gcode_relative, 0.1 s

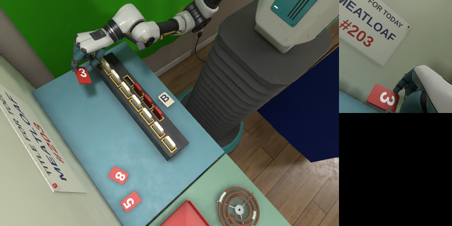R 577 -312 160, 65 1 -76, 76 -4 65, 22, tips 15 20 124, 14 70 125, 6 44 64, -10 41 57, -21 41 52. Base. Camera 653 120 738, -32 -22 -92, -76 64 11

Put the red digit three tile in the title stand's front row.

G91 G1 X-17.5 Y1.5 Z15.7 A-5.9 B-4.6 C2.0 S7.3
